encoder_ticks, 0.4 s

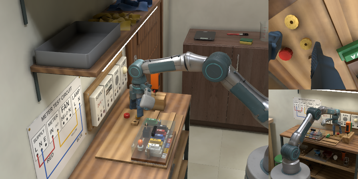R joints 30 44 62 0 73 -54, 622 -347 47, 0 0 -100, -40 92 0, 63. Torso joints 26. Base. Camera 740 1211 984, -5 -89 -45, -100 8 -4
2393,2552,2754,2046,2883,1435,63,26,0,0,2048

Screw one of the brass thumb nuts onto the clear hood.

2394,2568,2762,2046,2859,1429,35,26,0,0,2048
